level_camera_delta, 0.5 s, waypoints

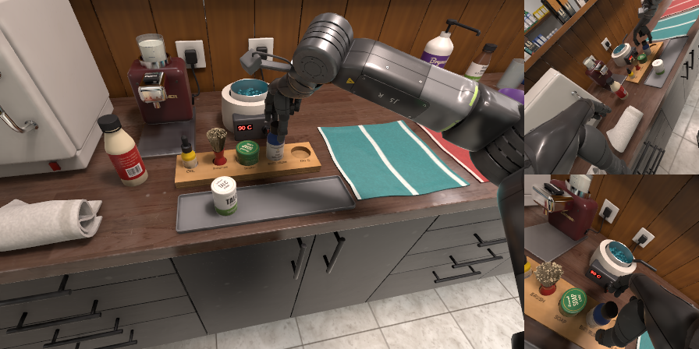R 38 313 480, -8 100 -2, -21 0 98, 68, tips 15 5 125, 24 88 125, 6 88 125, -10 40 65, -22 39 60. L -392 177 157, 0 100 0, -28 0 -96, 96, tips 15 12 123, 21 -106 124, 4 -106 125, -13 -107 122, -28 -104 102. Base. Head -11 39. Camera 1330, 1 70 72, 100 -2 0

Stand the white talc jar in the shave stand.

R470465451500500495501t500499500i500500500m500500500r500500500l501500499 B500500500
